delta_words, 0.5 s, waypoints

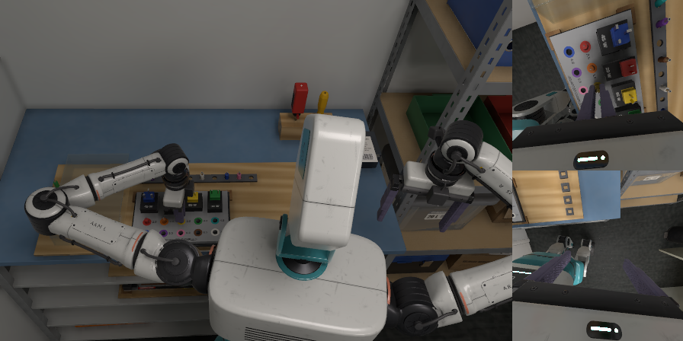R 403 818 533, 0 100 0, 99 0 -16, 128. L -150 1106 706, 0 100 0, 7 0 100, 11. Base. Camera 2030, 5 78 62, 100 -7 0

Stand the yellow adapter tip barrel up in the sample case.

L down 16 tipaway 0 close 11 B500500500
